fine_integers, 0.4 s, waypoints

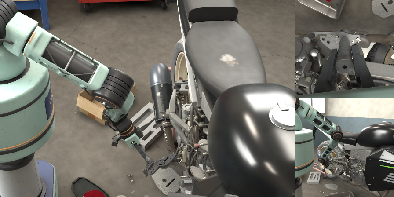R 508 45 349, 50 -28 -82, 1 95 -31, 23. Camera 298 -1186 1771, 12 74 -66, 99 -13 4
50765,4508,34874,-953,25857,-4206,2301

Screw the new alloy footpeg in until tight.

50765,4507,34784,-928,25826,-4216,3408
